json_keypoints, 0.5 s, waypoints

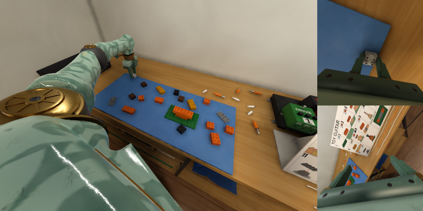R 385 -378 298, 64 19 -74, -36 -78 -51, 110. L 487 681 28, 1 0 -100, 90 44 1, 34. Base. Head 47 49. Camera 165 57 464, 44 48 -76, 74 -68 0
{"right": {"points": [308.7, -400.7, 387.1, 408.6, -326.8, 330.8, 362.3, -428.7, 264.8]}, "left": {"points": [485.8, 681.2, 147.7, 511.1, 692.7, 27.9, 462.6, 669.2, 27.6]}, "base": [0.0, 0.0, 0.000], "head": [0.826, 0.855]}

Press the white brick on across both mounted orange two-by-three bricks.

{"right": {"points": [308.8, -400.6, 387.1, 408.5, -326.7, 330.3, 362.2, -428.9, 264.7]}, "left": {"points": [486.3, 651.7, 171.2, 505.2, 661.0, 51.3, 468.4, 643.6, 51.1]}}
